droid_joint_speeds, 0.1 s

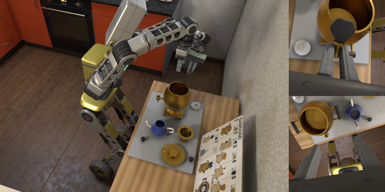R joints 152 0 -126 61 -23 100 -134, 403 -11 467, 0 0 -100, 0 -100 0, 58. L joints 95 62 -82 96 -53 84 -52, 430 208 262, -8 -61 -79, -100 1 10, 11. Torso joints 356. Base. Camera 550 -925 1202, -23 65 -73, 93 38 5

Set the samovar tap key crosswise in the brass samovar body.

[0.00, 0.00, 0.00, 0.00, 0.00, 0.00, 0.00, 0.47, -0.56, 1.03, 0.29, 0.96, 1.05, -0.88, -0.54, 1.00, 0.000, 0.000, 0.000, 0.00]
